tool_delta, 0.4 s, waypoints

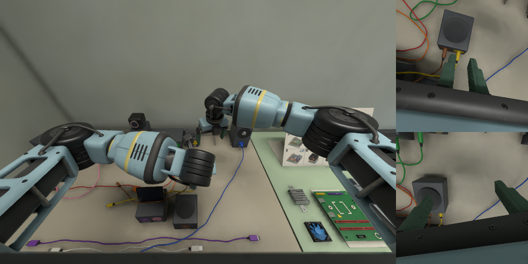R 58 419 448, -4 99 14, 95 0 30, 106. L -8 421 292, -4 82 57, 100 -2 9, 21. Base. Head 0 40. Camera 591, 0 64 76, 100 0 0

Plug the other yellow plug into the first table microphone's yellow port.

R500500501500500500500 L500500500 B496498521
